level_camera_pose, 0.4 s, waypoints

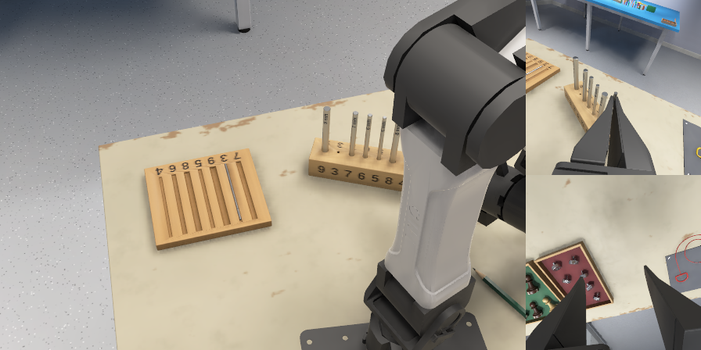R 686 513 621, 2 100 4, -100 3 -7, 75. L 168 532 555, -54 28 79, 82 -1 57, 3. Camera 648, -3 75 67, 100 4 0
R672628405502600504400503493075 L542633389446528579582499557003

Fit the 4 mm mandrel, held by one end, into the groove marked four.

L542630388445528579582501557000
